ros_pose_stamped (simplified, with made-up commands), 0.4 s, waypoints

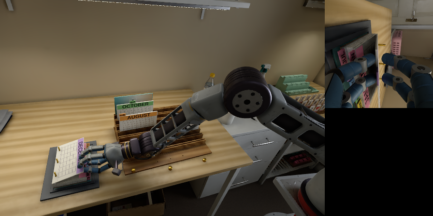R 1111 -248 873, 96 5 -28, 28 4 96, 8, tips 19 -12 145, 18 12 146, -18 12 146, -18 -12 146. Base. Camera 950 209 1458, -19 -79 -58, -98 16 10
pose: {position: {x: 1.1105, y: -0.2480, z: 0.8730}, orientation: {x: 0.543, y: 0.587, z: 0.430, w: 0.418}}
gripper: {position: 0.0084}
thumb: {thumb_x: 0.0187, thumb_y: -0.0120, thumb_z: 0.1454}
index: {index_x: 0.0184, index_y: 0.0124, index_z: 0.1458}
middle: {middle_x: -0.0184, middle_y: 0.0121, middle_z: 0.1456}
ring: {ring_x: -0.0184, ring_y: -0.0116, ring_z: 0.1456}
base: {forward: 0.0000, left: 0.0000, turn_left: 0.000}

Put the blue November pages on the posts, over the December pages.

pose: {position: {x: 1.0547, y: -0.2310, z: 0.8981}, orientation: {x: 0.509, y: 0.662, z: 0.390, w: 0.388}}
gripper: {position: 0.0073}
thumb: {thumb_x: 0.0187, thumb_y: -0.0121, thumb_z: 0.1459}
index: {index_x: 0.0184, index_y: 0.0127, index_z: 0.1458}
middle: {middle_x: -0.0184, middle_y: 0.0111, middle_z: 0.1456}
ring: {ring_x: -0.0184, ring_y: -0.0113, ring_z: 0.1454}
